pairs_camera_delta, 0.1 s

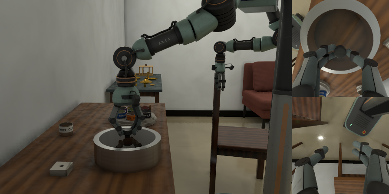R 435 -60 1526, 1 98 21, 3 21 -98, 61, tips 0 -40 145, 12 39 146, -12 39 147. L -61 108 830, 1 98 21, -90 10 -42, 23, tips 0 22 145, 12 -19 146, -12 -19 146. Base. Camera 373, -1 -98 -21

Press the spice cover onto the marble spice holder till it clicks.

R: position x=+0 y=+0 z=+0 grip=+1 thumb thumb_x=+0 thumb_y=-1 thumb_z=+0 index index_x=+0 index_y=+1 index_z=+0 middle middle_x=+0 middle_y=+0 middle_z=+0 | L: position x=+0 y=-4 z=+0 grip=-17 thumb thumb_x=+0 thumb_y=-32 thumb_z=-17 index index_x=+0 index_y=+23 index_z=-10 middle middle_x=+0 middle_y=+24 middle_z=-11 | base forward=+0 left=+0 turn_left=+0.0
